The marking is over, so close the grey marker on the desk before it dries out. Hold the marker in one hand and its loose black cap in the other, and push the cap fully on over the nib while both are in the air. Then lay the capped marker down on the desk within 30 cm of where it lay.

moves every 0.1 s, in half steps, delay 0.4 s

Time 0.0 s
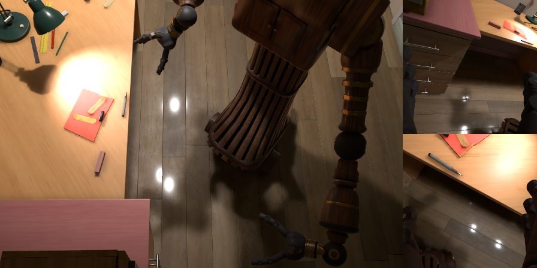C565 R476847495441578478446483583126t500425645i523574647m500574647r477574647e517786592 L578846316408533523512468594126t500576645i523426647m500426647r477426647e643796382

hold
Li500498499r500498499
Li500490495r500490495
Li500486493r500486493
Li500480489r500480489
Li500485491r500485491
Li500487491r500487491
Li500492493r500492493
Li500494495r500494495
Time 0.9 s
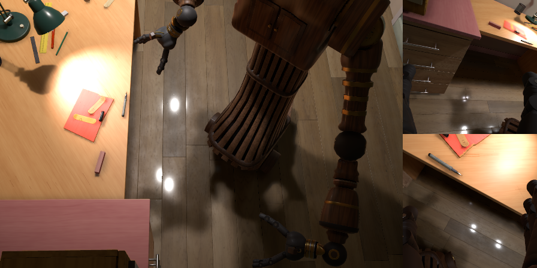C565 R476847495441578478446483583126t500425645i523574647m500574647r477574647e517786592 L578846316408533523512468594126t500576645i523408638m500426647r477408638e643796382

hold
Ri500503499r500503499
Ri500511495r500511495
Ri500517491r500517491
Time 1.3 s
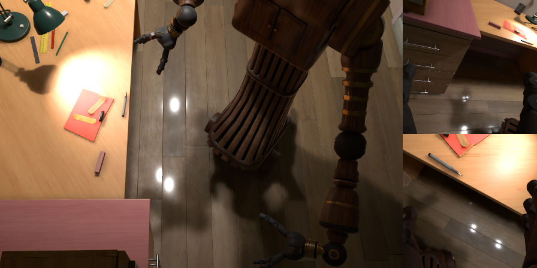C565 R476847495441578478446483583126t500425645i523574647m500574647r477574647e517786592 L578846316408533523512468594126t500576645i523399630m500426647r477399630e643796382

Ri500519489r500519489
Ri500516489r500516489
Ri500512491r500512491
Ri500508493r500508493
Ri500505496r500505496
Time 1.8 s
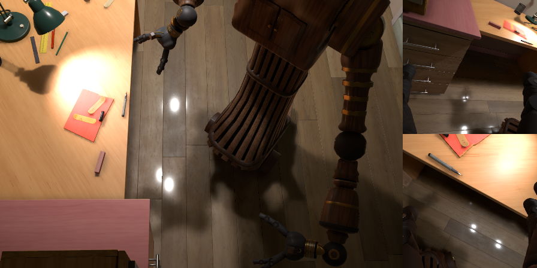C565 R476847495441578478446483583126t500425645i523589639m500574647r477589639e517786592 L578846316408533523512468594126t500576645i523397629m500426647r477397629e643796382

Rt500501500m500499500 Lt500499500m500501500
R500500500504496500500t500509500m500491500 Lt500491500m500509500
R498500501509490501500t500512500m500488500 Lt500488500m500512500
R494500501518478501500t500511500m500489500 Lt500489500m500511500
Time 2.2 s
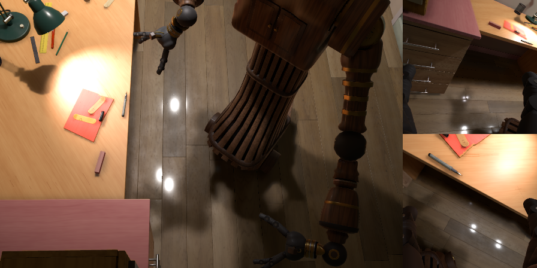C565 R476847495441578478446483583126t500424645i523601630m500574647r477601630e517786592 L578846316408533523512468594126t500576645i523397629m500426647r477397629e643796382

R488502498529464501500t500509499m500490499 Lt500492499m500511499
R486504497536454502500t500507499m500489499 Lt500493500m500511500
R486508497538448501500t500506500m500489500 Lt500494500m500511500
R488510497538446501500t500507500m500488499 Lt500493500m500512499
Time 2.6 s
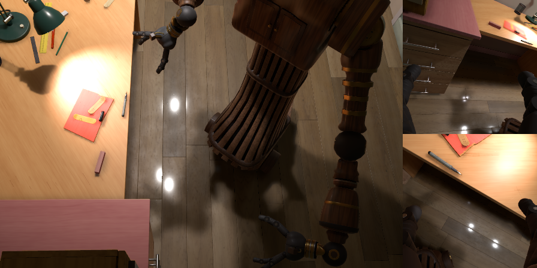C565 R475847495443579479439476576109t500435645i523603629m500562647r477603629e513784591 L578846316408533523512468594109t500565646i523397629m500438647r477397629e642796382

R488510497538444501500t500507500m500487494 Lt500493499m500512495
R487510495535442500500t500508500m500488490 Lt500492499m500511492
R484512494532442499500t500509500m500488486 Lt500492500
R484514494530440500500t500509498m500496493 Lt500491498
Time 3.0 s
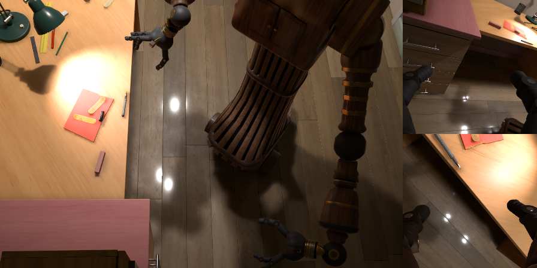C565 R472849494450584481417459538088t500442645i523603629m500548646r477603629e501778588 L578846316408533523512468594088t500557646i523397629m500451646r477397629e642796382

R486514493530438498500t500509494m500496494 Lt500491494m500500499
R488516492528438499500t500510491 Lt500493495
R486516488524438500500t500510489 Lt500494501i500502501m500510498r500502501
R486516488522436499500t500509492 Lt500499499i500501500m500499500r500501500
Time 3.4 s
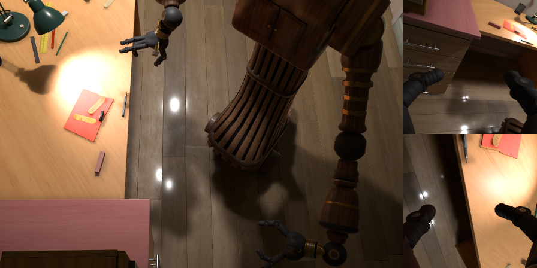C565 R470852493457589483411455493065t500450645i523603629m500533634r477603629e493774585 L578846316408533523512468594069t500550645i523397629m500463639r477397629e642796382

R486516488521434498500t500507499i500497503m500491497r500497503 Lt500497499m500502500
R486518487517434499500t500497501i500499500m500501500r500499500 Lt500492497i500503503m500508498r500503503
R485520485515434500500t500500497m500502501 Lt500499497i500499499m500499500r500499499
R484520483514434503500t500501497m500500501 Lt500501497m500495501
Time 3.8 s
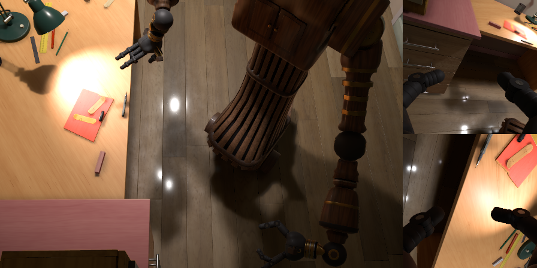C565 R466856491467593482430464439049t500465634i523603629m500531631r477603629e491776583 L578846316408533523512468594056t500541642i523399630m500467638r477399630e642796382

R486520482510432502500t500502496m500502500 Li500498498r500498498
R486520482508432503500i500502498m500501500r500502498
R483522481506432504500t500500498 Lm500498500
R484522478502432506500t500500499i500502498r500505496
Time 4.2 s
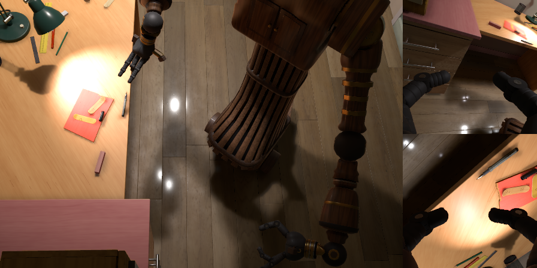C565 R463860488476595480463473411046t500466632i523599632m500530631r477599632e492782580 L578846316408533523512468594051t500537639i523399631m500468638r477399631e642796382

R484522478501432506500
R482524477498432510500r500506494
R481524476496432511500r500503497 L500498500
R480526474494434511500r500503497
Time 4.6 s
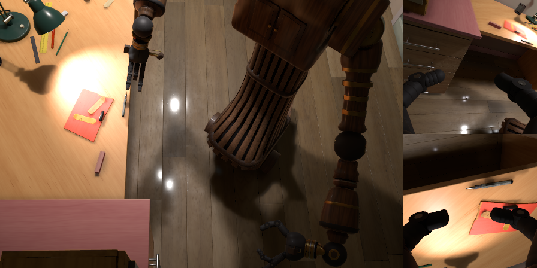C565 R460865483486596476514478404045t500467629i523597634m500530631r477597634e495789576 L578847316408533523512468594058t500539637i523398629m500463639r477398629e643796382

R482526473493434514500
R481526471490434517500
R480526469488434518500
R481526471486438519500
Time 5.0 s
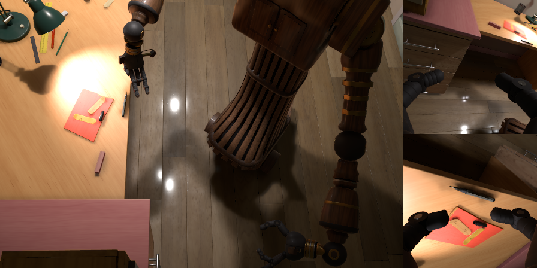C565 R456871478494595468561478424045t500467629i523596635m500530631r477600632e497797570 L578846316408533523512468594059t500539637i523398629m500462639r477398629e643796382

R480528474486444519500 L500500500
R484524478489456516500
R489514485492472512500
R495508493495484509500
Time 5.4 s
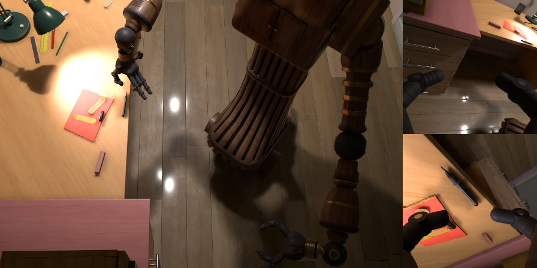C565 R451877470501591458594485470045t500467629i523596635m500530631r477601631e499804562 L578846316408533523512468594059t500539637i523398629m500462639r477398629e643796382

hold
R500500500500500500500
hold
R501498502
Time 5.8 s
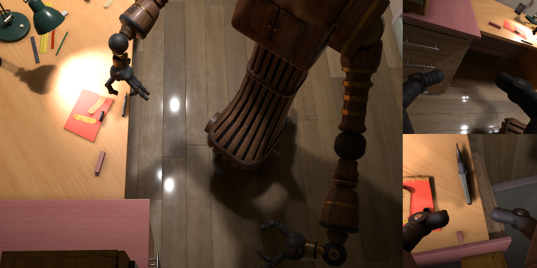C565 R449881467504588453600493494045t500467629i523596635m500530631r477601631e500807557 L578846316408533523512468594059t500539637i523398629m500462639r477398629e643796382

hold
R501500502t500507500i500507494m500495500r500502498
R501508497t500512500m500488500
R500518496t500506499i500505496m500493498r500501499
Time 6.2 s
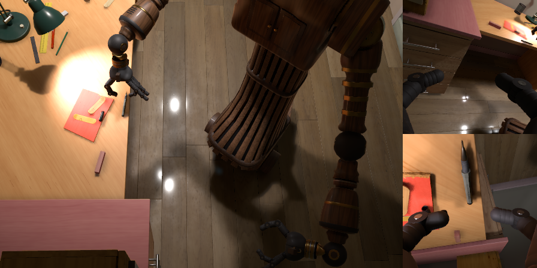C565 R448881467504588453600493495045t500467629i523596635m500530631r477601631e500807558 L578847316408533523512468594059t500539637i523398629m500462639r477398629e643796382

R503532497t500502500i500504496m500498500r500502498
R504540500t500501500m500496501
R503542503m500496501r500503497
R502538506t500503500 L499498503
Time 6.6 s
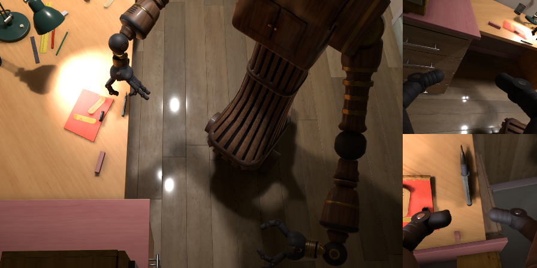C565 R449883467504588453600493495030t500475629i523600632m500522630r477600632e501809556 L578846316408533523512468594059t500539637i523398629m500462639r477398629e643795382

R501530502t500504500
R500520500t500506497i500502498m500491495r500502498
R500510500t500503500i500504496m500499500r500504497
R500504500t500503498i500503497m500495498r500503497
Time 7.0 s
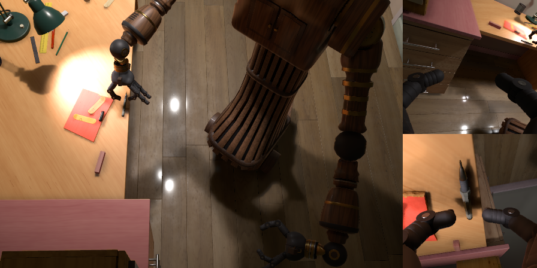C565 R449892467504588453600493495026t500476629i523599633m500519631r477599632e504812552 L578846316408533523512468594059t500539637i523398629m500462639r477398629e643796382

Rt500500501i500502498m500504502r500504496
R501500502r500502498
Ri500505495
L500500500
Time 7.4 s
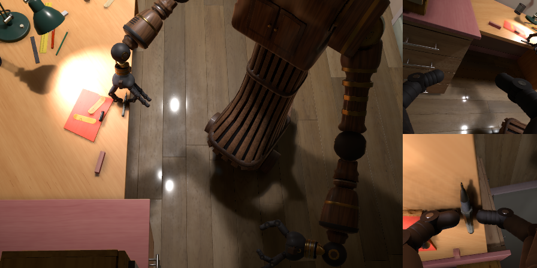C565 R449895466504588453600493495017t500480628i523598633m500515629r477600631e504814550 L578846316408533523512468594059t500539637i523398629m500462639r477398629e643796382

Rt500505500m500496500
hold
Rt500505500m500495500
Rt500504500m500495500
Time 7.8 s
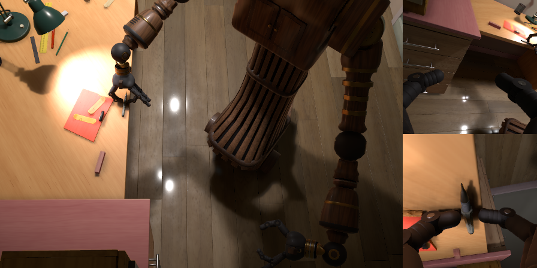C565 R449895467504588453600493495020t500481629i523597634m500518630r477603629e504814550 L578846316408533523512468594059t500539637i523398629m500462639r477398629e643796382

R500500500m500495500 L501498502
R500500500t500503500m500495500 L498500501
Rt500499500m500499500 L497500499
Rt500505496i500503497m500490494r500497503
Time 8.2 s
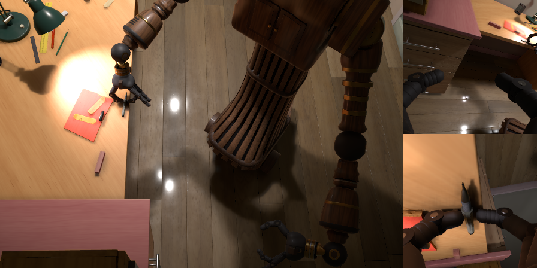C565 R450895467504588453600493495009t500486629i523598634m500513630r477603629e504814550 L578846316408533523512468594059t500539637i523398629m500462639r477398629e643796382

Rt500511492i500501500m500482486r500494505
Rt500515490i500497502m500477483r500494505
R500498500t500512492i500495504m500480486r500494505
Rt500511494i500493505m500484490r500494505
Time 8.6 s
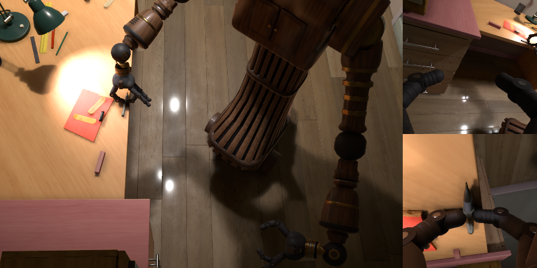C565 R449895467504588453600493495007t500486629i523598634m500511631r477602629e504813550 L578846316408533523512468594059t500539637i523398629m500462639r477398629e642795382

R500500500t500507496i500493505m500489494r500493505
Ri500494504r500493505
Ri500495503
Rr500496503 L498500501t500498497m500505493
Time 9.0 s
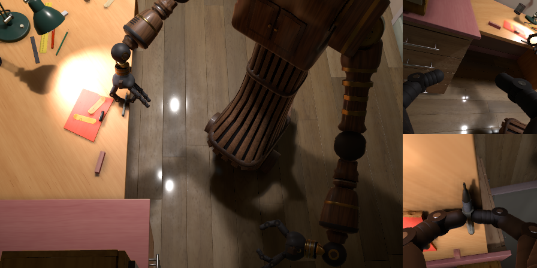C565 R449895467504588453600493495005t500487628i523594636m500509630r477596635e504813550 L578846316408533523512468594059t500539637i523398629m500462639r477398629e643796382

R500496500 L490502507506498499500t500488492m500512492
R500490500t500508496i500497501m500487493r500499500 L476506515515498500500m500511493
R502480504t500507496i500497501m500489494r500501499 L460508528528496499500m500510497
R502466499497502499500i500497502 L444510537538494497500t500496497
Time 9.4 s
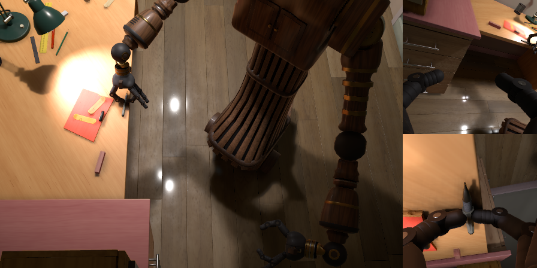C565 R449895466504588453600493495005t500487628i523586641m500510630r477589640e504814550 L578846316408533523512468594057t500539637i523398629m500464637r477398629e643796382

R505452487498506494500i500495502m500489493 L434514544544494496500t500498499m500505500
R510442474499510487500 L430514545546494495500t500498500
R522440456496520476500i500498501 L429514548548496495500t500495501m500501500
R532436443493528468500i500499501 L431512552550496494500t500493500i500501502m500503499r500501502
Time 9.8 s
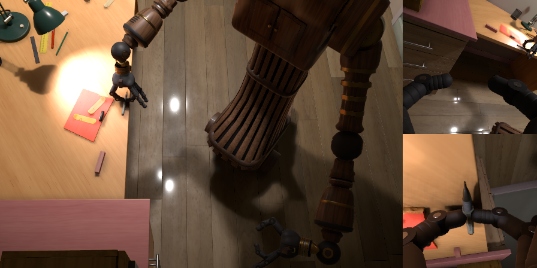C565 R450891467504588452600493494005t500487629i523583643m500509630r477584643e504812553 L569848322408529526509450586033t500527629i523398629m500476630r477398629e638798384

R541438432494532461500t500508495m500488492 L432508553550496494500t500497500i500500501m500501500r500500501
R545440426494532457500t500510494i500499500m500485490 L432506555547496493500t500499499i500501501m500504499r500501501
R547442423494532455500t500511493m500483489 L433504557547498493500t500501500i500500499m500499500r500500499
R547442423495530454500t500513492m500481487 L431502558549500492500
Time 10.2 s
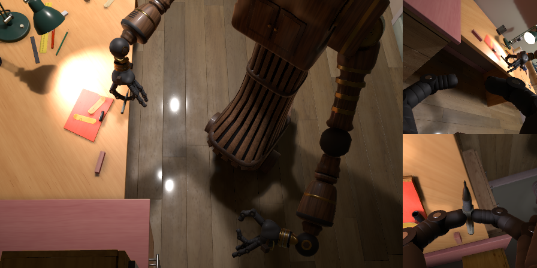C565 R454878457510585449595476480005t500487629i523579645m500509630r477584643e501811553 L553851333408522533503421562026t500523629i523398629m500479630r477398629e630802388

R548444419498528451500t500514490m500478484 L431500558548500490500i500497498m500498501r500497498
R550448418500526450500t500513491i500499500m500480486 L431498558548500490500i500498498r500498498
R551450417502524449500t500514490m500478484 L434498559548502490500i500496497r500496497
R556448417502522449500t500515489m500476482 L437494560548502490500i500498498r500498498
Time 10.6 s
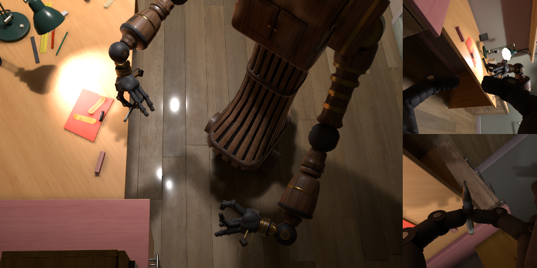C565 R465864440525577441574446461005t500487629i523578645m500509630r477584643e502815543 L538852346409515538496404528025t500523629i523401632m500480630r477401632e622805394

R560450416504518448500t500514491m500479485 L439492561547502488500
R560454417508516447500t500515489m500477483 L442490562547504488500
R563456419509512446500m500476482 L441488560547504488500i500497498r500497498
R564462420510510448500 L443486559545504489500
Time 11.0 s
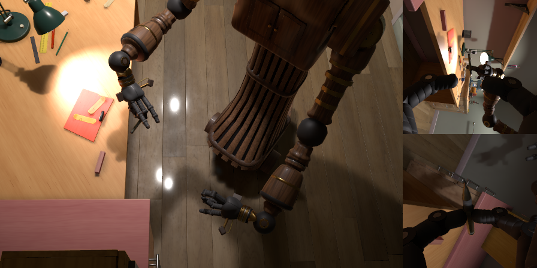C565 R476853421541564435539424449004t500487629i523577645m500509630r477584643e505819527 L523852359410507543488401491026t500523629i523397629m500479631r477397629e614808400

R561468428512506451500 L448486557543506488500i500498498r500498498
R555472441512502458500t500514490m500478484 L457486551537506490500
R540480461509502470500t500515489m500476482 L469486539525504493500
R525490476505502481500t500512492i500499501m500481487r500504498 L482490525515502496500
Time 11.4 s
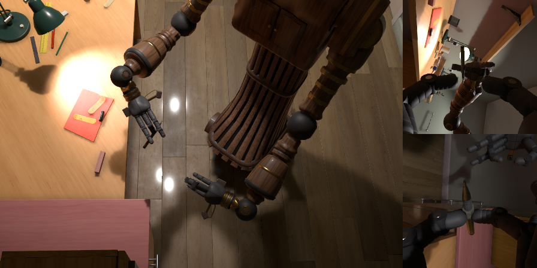C565 R490843402557548434500419441004t500487629i523577645m500509630r477584643e510821508 L510849373411499547479412457026t500523629i523398630m500479631r477398630e607809407

R512496486501500491500t500509494i500497502m500486491r500502498 L494496507508502499500
Rt500507495i500498501m500489493r500503498
R501500497i500499500r500501499 L500500496500500500500
Ri500501499r500497501
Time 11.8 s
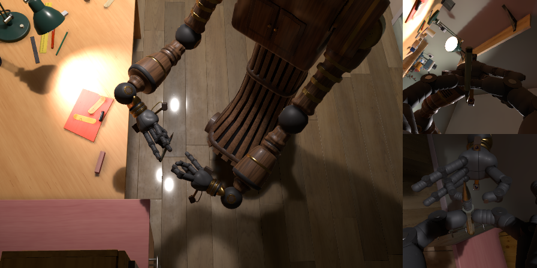C565 R500839393567537436480426436004t500487629i523577645m500509630r477585643e513820498 L503846382413494549472425441026t500523629i523397629m500479631r477397629e602810412

L502498504
Rt500507496i500502499r500496502 Lt500499500m500501500
R500498504501502502500r500495502 L496498506i500501501m500502499r500501501
R501500502501506506500 L490498507t500496499i500504503m500506497r500504503
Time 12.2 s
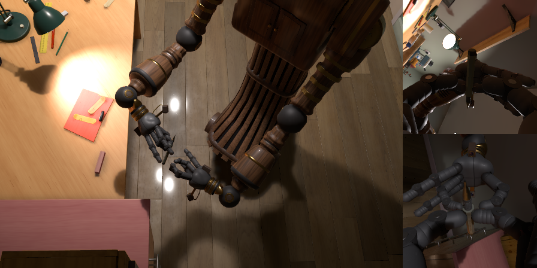C565 R500839391568536436479426436005t500487629i523575646m500510630r477586642e514820497 L502847382413493549472425440026t500523629i523397629m500479631r477397629e602809410

R500502500499508509500 L482500508t500499500i500501500m500503499r500501500
R503502501499508507500 L475498513t500497499i500503503m500505498r500503503
R504500500500506504500 L476496515t500500501i500497498m500498502r500497498
L480498513497498499500
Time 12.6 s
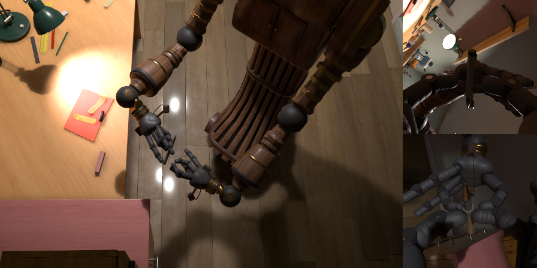C565 R501838392566537435480426436005t500487629i523577645m500509630r477580644e515820498 L502846382413493549472425440024t500522629i523398629m500480630r477398629e602809411

L486498508
hold
L498500501
L498500501
